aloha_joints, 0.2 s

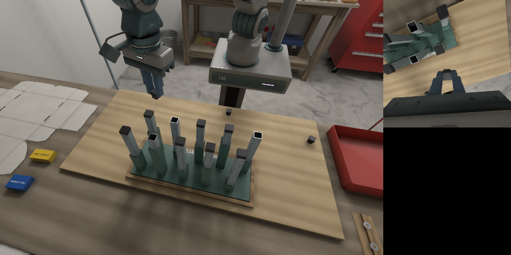R joints 27 24 3 93 -2 63 -8, 529 -219 250, -1 0 -100, -27 -96 1, 20. Torso joints 571. Base. Camera 873 -30 559, -61 -16 -77, -24 97 -1
[0.471, 0.424, 0.050, 1.628, -0.031, 1.095, -0.135, 0.18, 0.571, 0.000, 0.000, 0.000]

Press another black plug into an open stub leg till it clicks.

[0.435, 0.508, 0.081, 1.443, -0.042, 1.193, -0.184, 0.00, 0.571, 0.000, 0.000, 0.000]
